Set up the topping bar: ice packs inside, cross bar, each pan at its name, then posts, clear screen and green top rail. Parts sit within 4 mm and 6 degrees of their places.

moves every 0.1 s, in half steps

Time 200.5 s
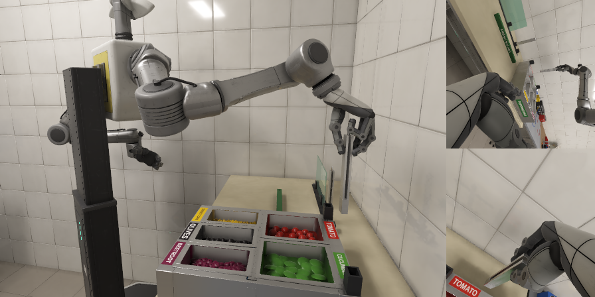C512 R575535416500600501598500480010t516534634i527560636m507562635r489546560e467508406 L416568544503477403410457507104t509510633i525388635m506387635r489387631e305549587

R466502396t502527490
R466502396t502527490
R466504396t502527490e466488489
R466506396t502527490
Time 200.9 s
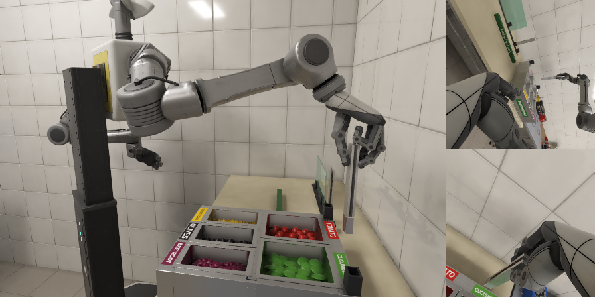C512 R568536394500600501598501480010t516534634i527560636m507562635r489546560e459507404 L416568544503477403410457507104t509510633i525388635m506387635r489387631e305549587

R467508398t502527490i495484493
R470512405t502527490
R476514421t502527490
R484516448t502527490
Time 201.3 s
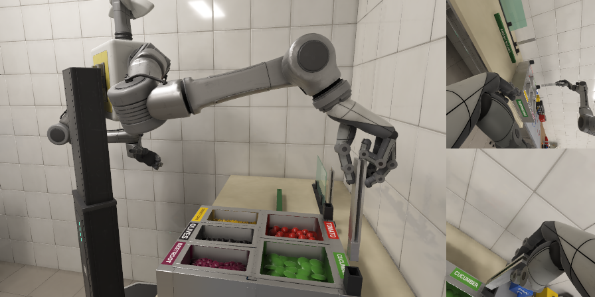C512 R563539375500600501598501479010t516534634i525560636m507561635r489546560e456506403 L416568544503477403410457507104t509510633i525388635m506387635r489387631e305549587

R490514473t502527490
R495508493t502527490
Rt502527490
Rt502527490
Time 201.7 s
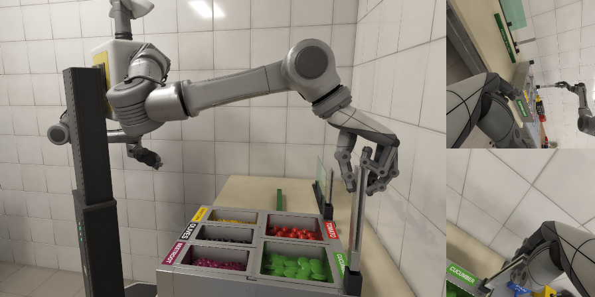C512 R562541372500600500598500479010t516534634i525560636m507561635r489546560e455506403 L416568544503477403410457507104t509510633i525388635m506387635r489387631e305549587

Rt502527490
Rt501527490
Rt501527490i498484494
R501496504t501527490
R503496504t501527490
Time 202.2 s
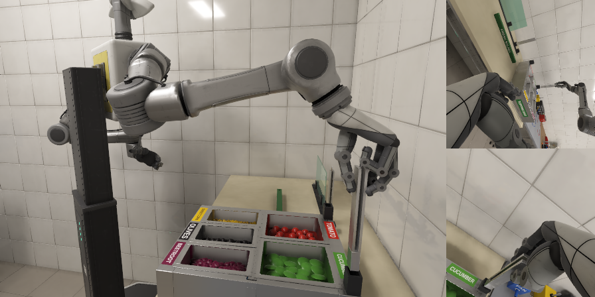C512 R562541372500600500598500479010t516534634i527560636m507561635r489546560e455506403 L416568544503477403410457507104t509510633i525388635m506387635r489387631e305549587

Rt501527490
Rt501527490
Rt501527490
Rt501527490
R500498502500506500500t501527490
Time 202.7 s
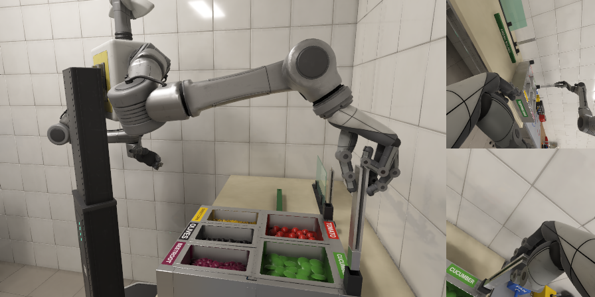C512 R562541373500600500598500479010t516534634i527559636m507561635r489546560e455506403 L416568544503477403410457507104t509510633i525388635m506387635r489387631e305549587

R502500502498516502500t501527490
R502502502498518502500t501527490
Rt501527490
R500498502500504500500t501527490
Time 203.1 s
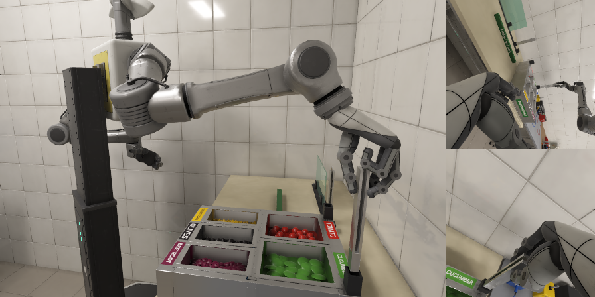C512 R563542372499600500595501470010t516534634i527559636m507561635r489546560e456507403 L416568544503477403410457507104t509510633i525388635m506387635r489387631e305549587

Rt502527490
Rt502527490
Rt502527490
Rt502527490
Rt502527490
R500500502t502527490i495484493
R500504502t502527490
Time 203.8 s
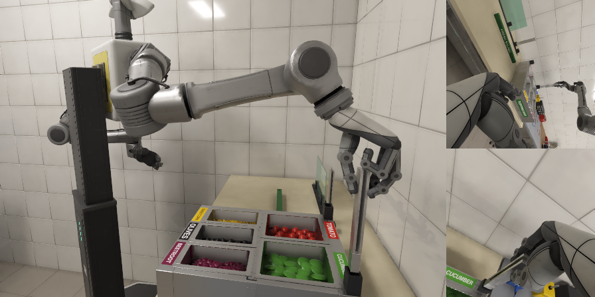C512 R563542372499600500595501470010t516534634i527559636m507561635r489546560e456507403 L416568544503477403410457507104t509510633i525388635m506387635r489387631e305549587

R498506502t502527490
R498510502t502527490
R498514502t502527490
R498522502t502527490
